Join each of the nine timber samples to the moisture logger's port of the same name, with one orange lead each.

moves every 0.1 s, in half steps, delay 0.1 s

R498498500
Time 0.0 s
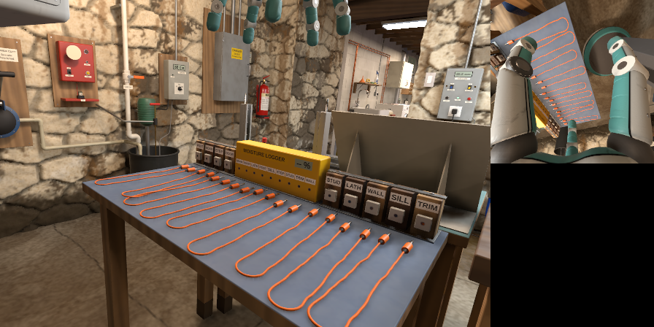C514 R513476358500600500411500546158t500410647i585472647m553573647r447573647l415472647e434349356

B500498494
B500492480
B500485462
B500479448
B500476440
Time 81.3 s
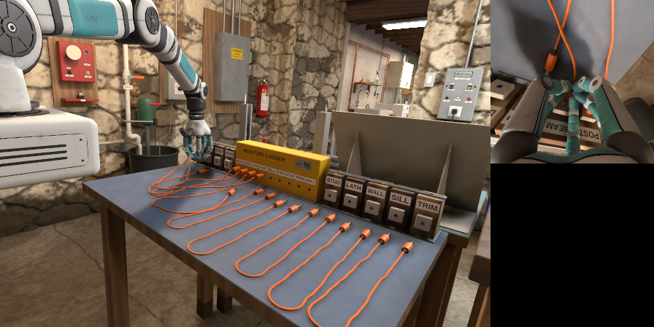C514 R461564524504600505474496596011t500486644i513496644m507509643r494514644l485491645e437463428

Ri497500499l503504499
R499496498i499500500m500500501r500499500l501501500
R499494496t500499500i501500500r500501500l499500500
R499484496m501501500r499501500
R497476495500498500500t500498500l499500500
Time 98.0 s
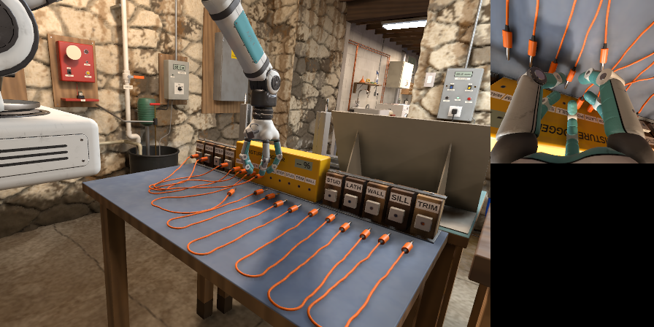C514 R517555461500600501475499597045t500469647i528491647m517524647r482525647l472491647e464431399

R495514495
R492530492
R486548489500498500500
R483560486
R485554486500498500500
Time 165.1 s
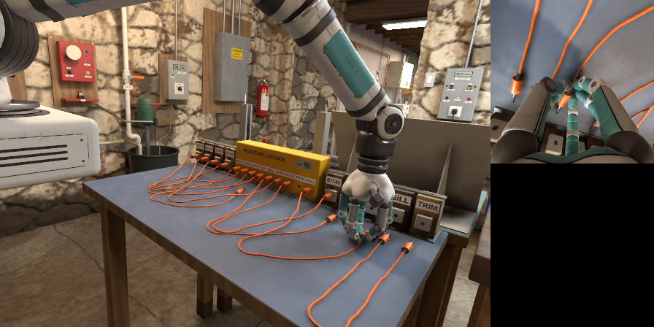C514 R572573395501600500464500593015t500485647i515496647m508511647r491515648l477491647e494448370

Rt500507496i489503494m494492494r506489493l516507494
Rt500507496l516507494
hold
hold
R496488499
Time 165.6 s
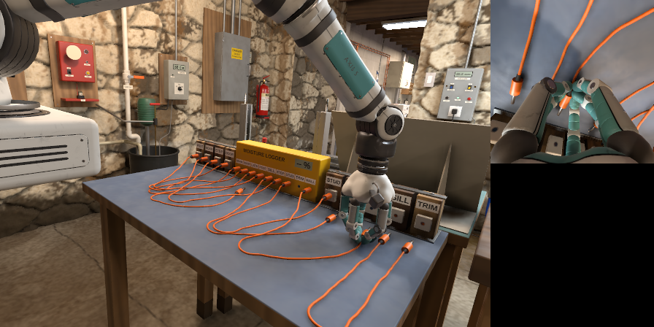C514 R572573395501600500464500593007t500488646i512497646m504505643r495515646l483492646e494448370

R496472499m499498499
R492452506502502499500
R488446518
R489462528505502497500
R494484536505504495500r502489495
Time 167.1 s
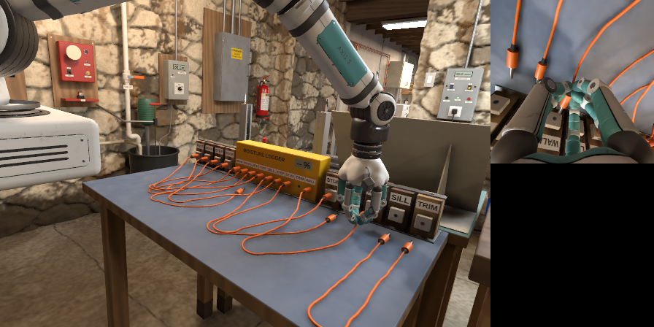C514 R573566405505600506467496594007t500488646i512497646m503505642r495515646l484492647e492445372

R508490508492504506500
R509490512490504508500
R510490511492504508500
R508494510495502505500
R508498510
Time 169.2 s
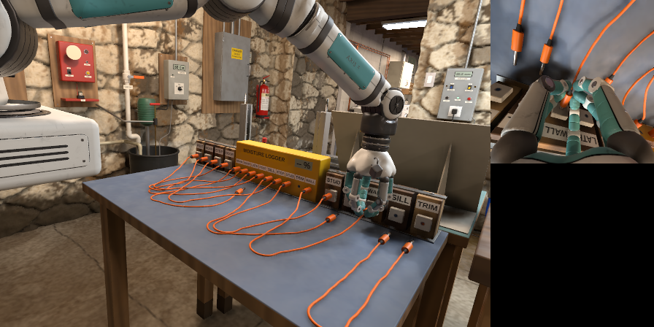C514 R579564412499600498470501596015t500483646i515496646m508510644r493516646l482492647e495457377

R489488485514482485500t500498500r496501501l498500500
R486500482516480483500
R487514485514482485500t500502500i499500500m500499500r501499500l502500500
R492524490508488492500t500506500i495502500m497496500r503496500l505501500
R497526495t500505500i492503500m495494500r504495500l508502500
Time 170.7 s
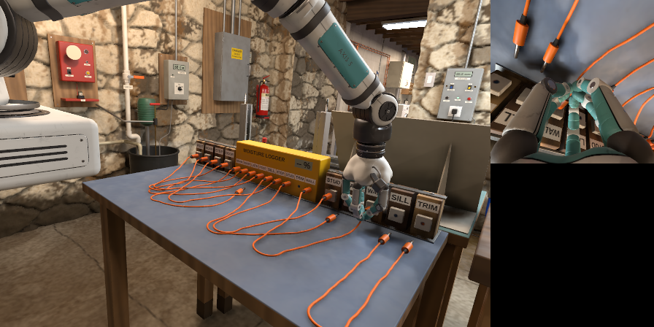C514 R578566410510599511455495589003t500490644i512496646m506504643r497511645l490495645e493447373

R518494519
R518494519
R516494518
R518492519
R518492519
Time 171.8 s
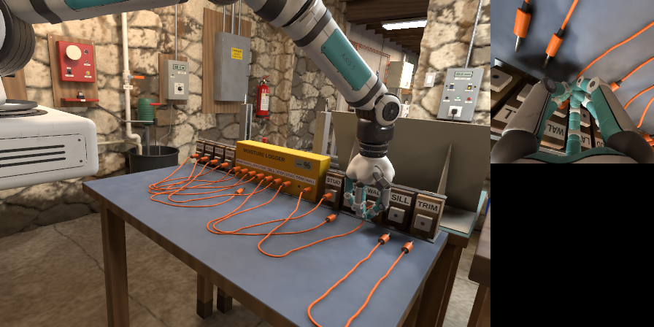C514 R580566413510599511456495589003t500489644i513494646m507503642r499511644l491494645e494451374

R493496494t500481503i516496501m511520505r486514503l481497502
R494490492t500486502i517496502m509517504r487512503l482497502
R492482490m505509501r489508501l484498502
R487472487i504499500r496502500l494499501
R486466482500502500500l499500500
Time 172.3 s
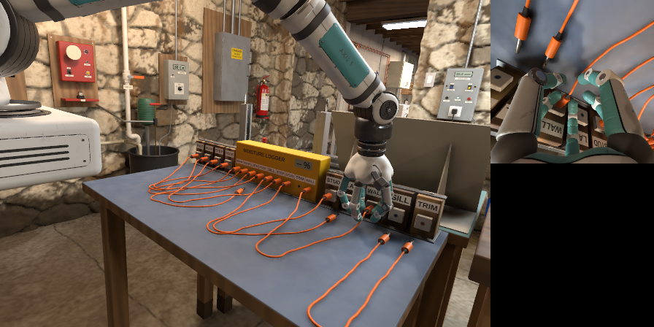C514 R579565411511599511455495589043t500471647i529491647m517523647r483524647l471491647e492447373

R490460471500510502500i498500500l502500500
R499460461501520506500l502500500
R517472455500540510500
R534488450497558512500
R547500449497572514500
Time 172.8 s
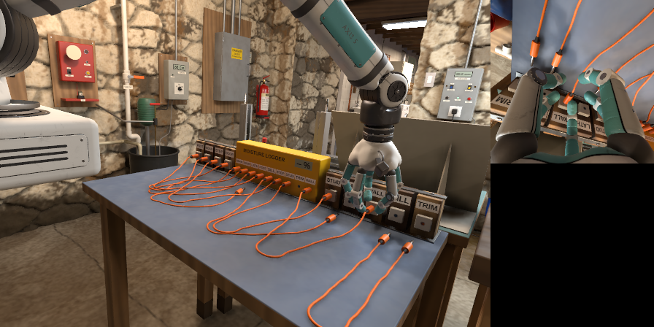C514 R579556403509599510471493595044t500470647i529490647m518525646r482525646l471490647e491441369

R551504450495578513500
R548504452495576511500
R545502457494570509500
R532500467494556507500
R520500478495536503500
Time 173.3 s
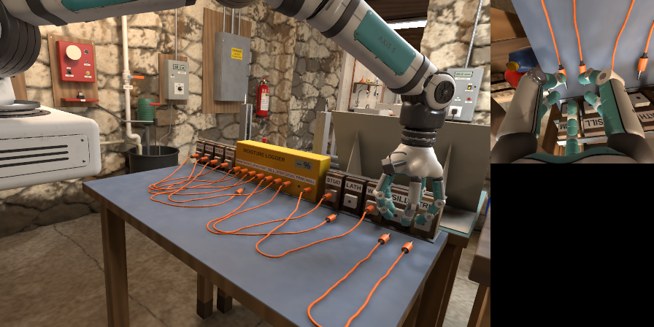C514 R592557390501600502537497593044t500470647i528491647m518525646r482525646l471490647e499456365

R509498488498518500500
hold
hold
hold
hold
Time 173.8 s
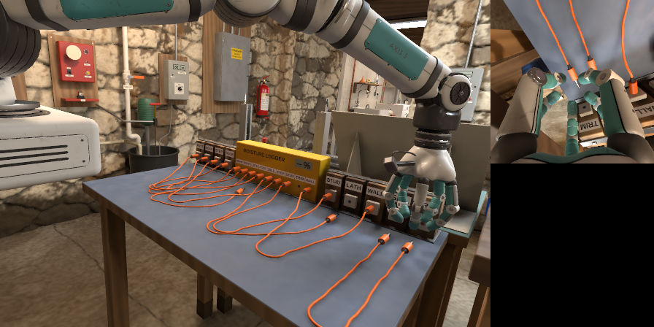C514 R595557387500600500553500585044t500470647i528491647m518525646r482525646l471490647e500461364

R494516492
R487536485500498500500
R481554477500496500500
R479560477500496500500
R483550484
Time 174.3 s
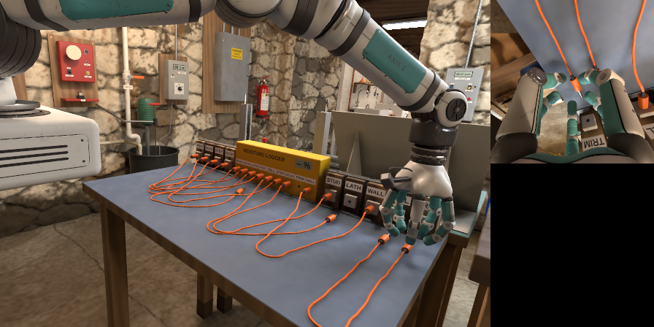C514 R592566383500600500551500586044t500470647i528491647m518525646r482525646l471490647e501461363

R492534492500498500500
R499518498
R498510500t500502500i498501500m499499500r501499500l502501500
R498504500t500505500i495502500m497496500r503496500l505502500
Rt500508500i492503500m495493500r505493500l508503500
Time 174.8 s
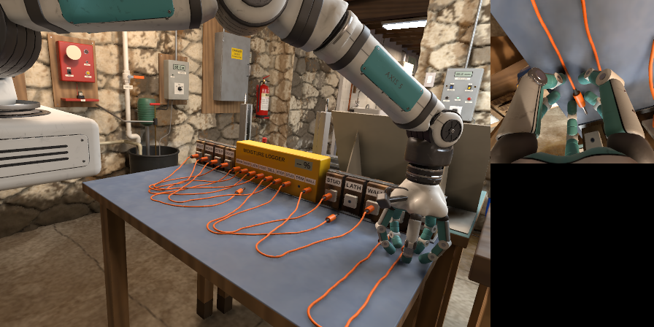C514 R591573382500600500550500587043t500471647i528491647m517524646r482524646l471491647e502464363

Rt500510500i489503500m494491500r506492500l511504500
Rt500511500i488504500m493491500r507491500l512504500
Rt500506500i492503500m500501500r508491500l511504500
Rt500506499i495502499r505495499l506502499
Rt500505499i498501499r506494498l504501499
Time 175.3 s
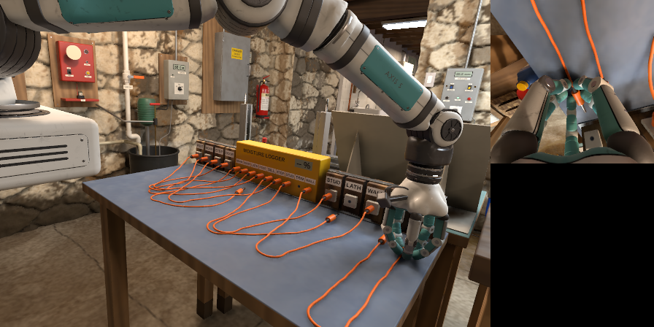C514 R591572382501600500550499587024t500483647i515495648m515518648r487515648l486495647e502465363

Rt500504498i494502497m493493497r505495496l504501497
Rt500506497i489503495m489488495r508492494l508503495
R494504499t500506496i489503494m489488494r508492494l508503495
hold
Ri491502495
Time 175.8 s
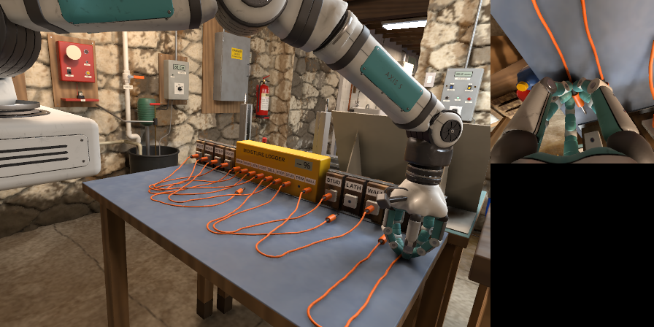C514 R591573382500600500550500587015t500488645i512497646m513513646r487510646l492497644e502465363

Rt500504498l504501498
Rm492494496
hold
hold
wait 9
R496484499
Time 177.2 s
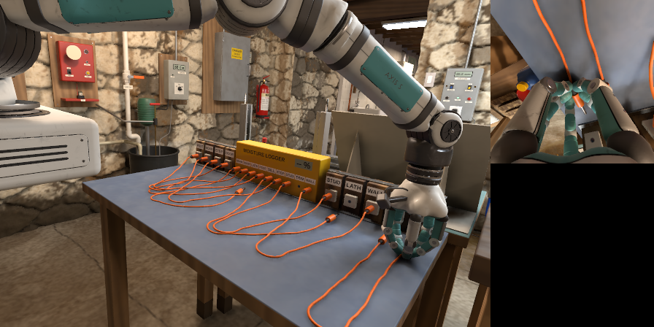C514 R591573382500600500550500587015t500488645i512497646m513512646r487510646l492498644e502465363

R496466499500500500500
R500450498503502497500t500503498i493501496m493496496r508497496l502501498
R506450501505502495500t500502499i494501497m494497497r507498497l501500499
R513472507508504494500
R517498514508504494500
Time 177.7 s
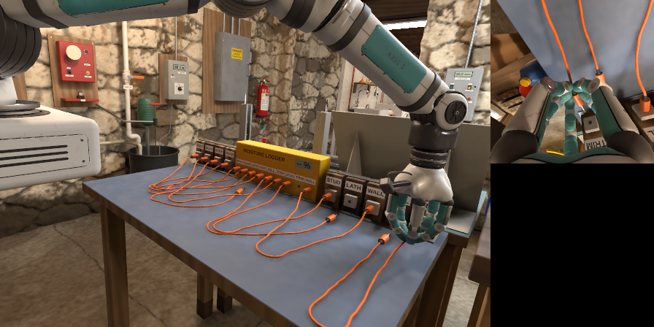C514 R592564382502600503551496586015t500488645i512497646m513512646r487510646l492497644e500458362

R515508516
R511508515503500497500
hold
hold
hold
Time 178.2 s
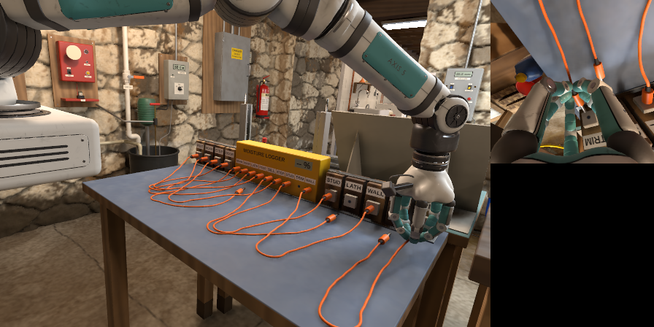C514 R596566386506600506552492585015t500488645i512497646m513512646r487510646l492497644e501461362

hold
R506492508498498501500
R513488515497496503500
R512494517
R507498512
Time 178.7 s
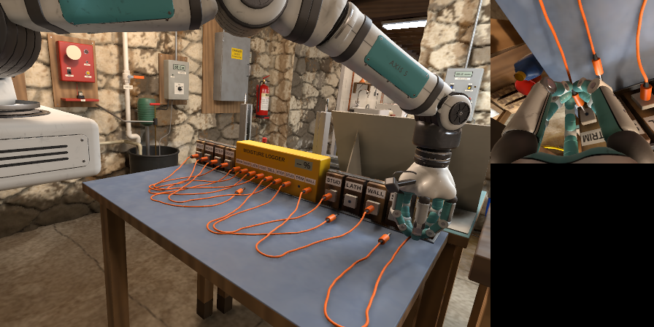C514 R598565388504600505551494586015t500488646i512497646m513512646r487510646l492497644e502465363

R508498510
R508496510
R507496512
R507496512
R508496510
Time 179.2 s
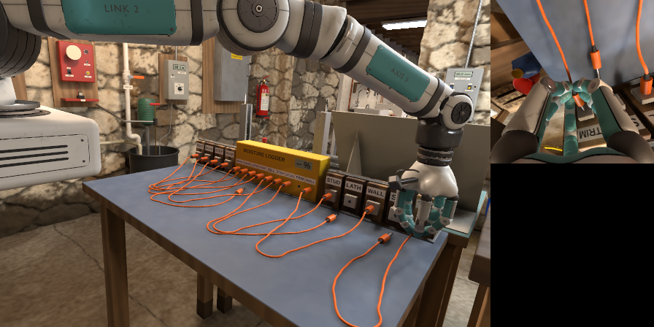C514 R600565391504600505550494586015t500487646i512497646m513512646r487509646l492497644e503472365

R508496510m493496497r508498497
Rt500504498i493502496r508497497l503501499
Ri492502495m492495496r509496496l504501498
Rt500505497i491502495l504502498
hold
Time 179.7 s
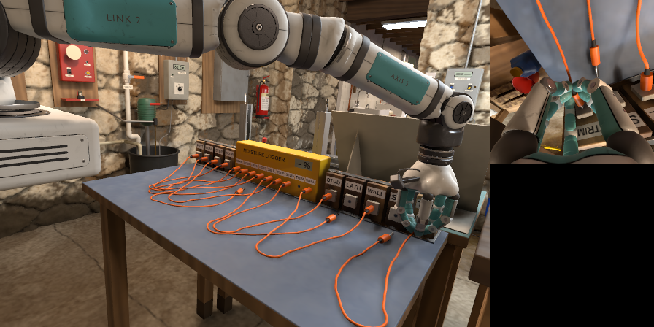C514 R601565392504600505551494586014t500487646i512497646m513512646r487509646l492497644e503477365

Rm492495496r508495496
R498496500t500501498i496501497m494497497r505498497l499500499
R497494497t500495500i503499499m498502499r501504499l492498501
R497484497t500492501i508497501m500506501r499507501l488496503
R497476497500502498500t500491502i508497501m500506501r499508501l488497503
R491478494505510497500m500505500r500507501
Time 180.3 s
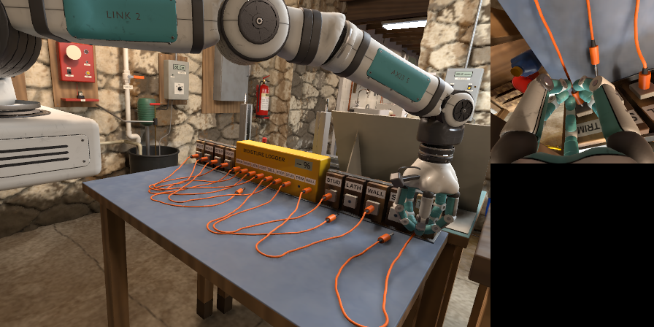C514 R601563392504600505551494586022t500481646i517495646m513515646r487513646l485495645e503475365

R484486488510518494500m500502500
R481498485510522492500t500499500r500502500
R482510488510520494500t500503499i498500500m499499500r501499500l501500500
R489522493t500506500i495502500m497496500r503496500l505501500
R495526497502504499500t500509500m495493500r505493500l508502500
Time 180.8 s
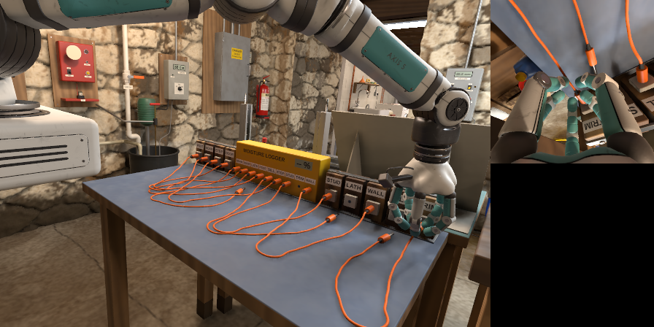C514 R598563389510599511563485576027t500479646i520493647m513518646r487518646l480494646e501460363

R496518499t500505500i495502500m497496500r502496500l504501500
R498504500t500506500i495502500m497496500r503496500l505502500
R500496502t500502500i497501500m499499500r502498500l502501500
R500494502t500505498i494502497m495494497r505495497l506502497
R503494505t500510495i489503494m491489493r508490494l511504494
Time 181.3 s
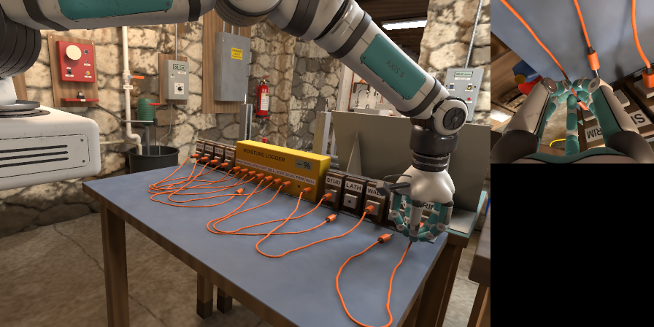C514 R598566389510599512563484576015t500485648i514496647m510512647r490512647l486496647e501461362

R504494507t500512494i488504493m490488492r510489492l513504493
R508496510m491489492
R509494512t500511494i490503494m490490492r510490492l510504494
R511494515
R514494518
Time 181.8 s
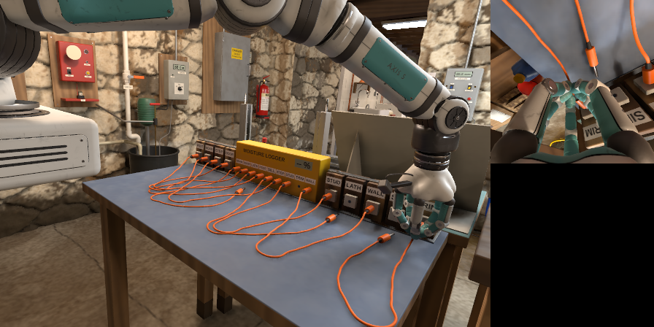C514 R600566391510599511563485576007t500487647i507495644m509507645r491506645l493495644e502464363

R516494520i492505495m491493494r510494494l507505495
R516494520t500511494i493505495r509495494
R516492520t500510494i494505496m492494495r509495495l506505496
R516492520m492495495r508496496
Ri495506497l505506497
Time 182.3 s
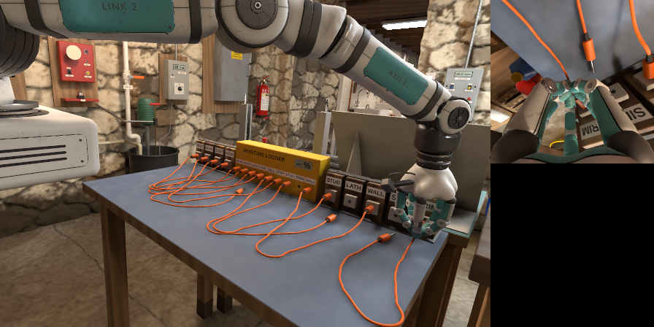C514 R602566393509599511564486576006t500485648i507493644m508504644r491504644l493493644e502471364

R512492517t500512494i495507496r508499497
Rm492498496r508499497
hold
R509492514t500512494i494505496m492499497r505498497l505505496
R503496505t500506495i500503498m496504499r502503499l499503498
R497498497t500495497i511500501m503514502r495513502l488499501
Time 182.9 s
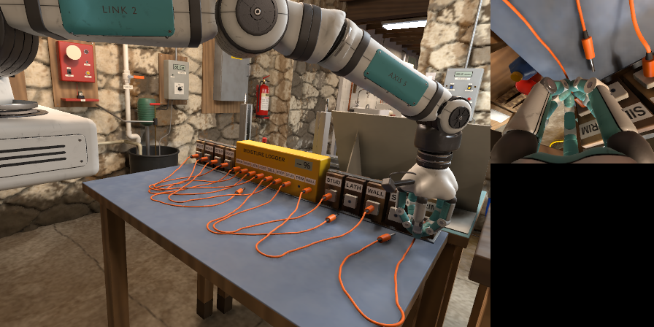C514 R603566394509599511564486576008t500484649i508491645m509503644r491502643l493492644e503473365

R494498492t500488498i519497502m510519503r490519503l480497502
R492496492t500487499i520497503m510520503r490519503l481497503
R489490493t500488500i513499501m509519503r493517502l487499502
R490480491t500495500m503512501r498508501
R486474489t500500501i502501500m500503500r501502500
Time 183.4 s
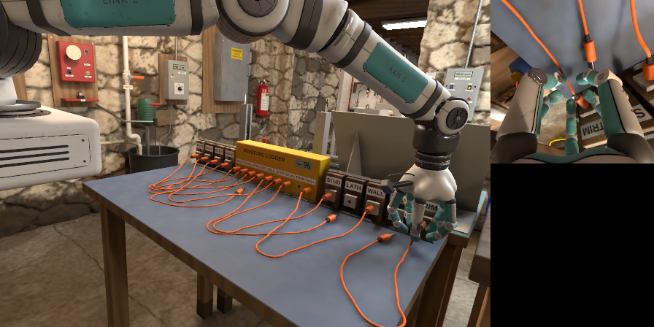C514 R601566392511599512563484576043t500470646i527489646m519522646r481523646l474490646e502466364

R485470486498500501500m498499500
R474464490495502505500t500501500
R464460498492506508500r501499500
R455470518489508512500
R451488536487508513500
